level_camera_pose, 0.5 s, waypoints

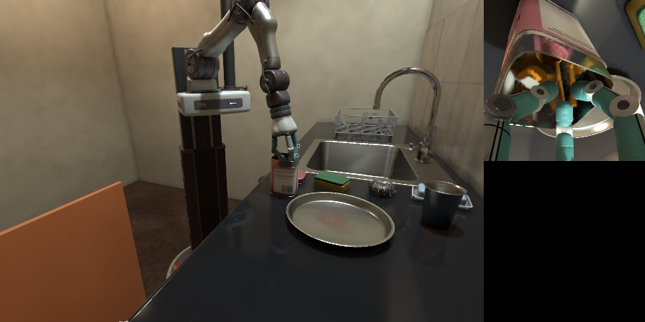R 134 222 659, 18 96 -20, 88 -25 -40, 12, tips 0 -13 123, 11 6 123, -11 6 123. Camera 328, -1 32 95, 100 3 0
R533555415518596480588475460012t500500500i500500500m500500500

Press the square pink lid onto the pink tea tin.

R534548416517597482589477460036t500484500i514508500m486508500
